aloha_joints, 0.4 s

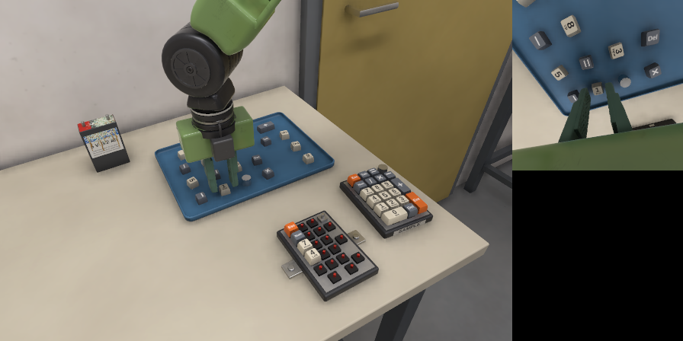R joints 0 40 101 0 40 53, 864 2 17, 0 0 -100, -80 -60 0, 26. Torso joints 551. Base. Camera 655 434 452, 24 -72 -65, -96 -28 -5
[-0.003, 0.690, 1.761, 0.002, 0.690, 0.931, 0.25, 0.551, 0.000, 0.000, 0.000]

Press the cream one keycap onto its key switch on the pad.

[-0.003, 0.697, 1.764, 0.002, 0.681, 0.938, 0.25, 0.551, 0.000, 0.000, 0.000]
